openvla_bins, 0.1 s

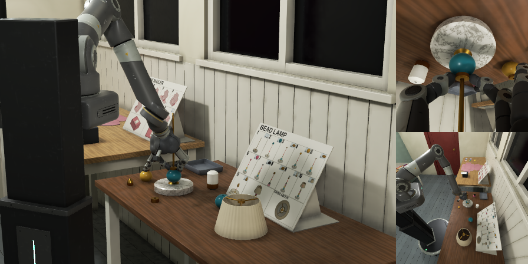R -94 131 2317, 21 71 67, -92 -9 39, 26, tips 0 -25 175, 30 108 171, 0 24 178, -30 95 176. Base. Camera 749, 0 -97 -23

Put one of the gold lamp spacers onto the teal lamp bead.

128 128 128 128 128 128 55 128 127 128 128 128 128 128 129 128 128 128 128 128 128 128
